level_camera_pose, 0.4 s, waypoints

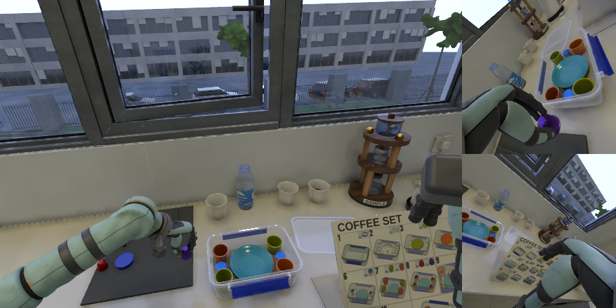R 190 181 147, 1 100 0, 38 0 93, 81, tips 13 -10 103, 18 89 104, 3 90 105. L -150 499 436, -1 100 0, -67 0 -74, 22, tips 12 -21 105, 18 -54 106, 3 -55 105. Base. Camera 1394, -2 43 90, 100 5 0
R547545287501600500538500593081t500500500i500500500m500500500 L462625359499600500433500426022t500500500i500500500m500500500 B500500500

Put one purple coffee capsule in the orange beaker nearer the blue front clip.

R548545287500600500538500593081 L463625359499600500433500425007t501492499i499506498m500501499 B473432501
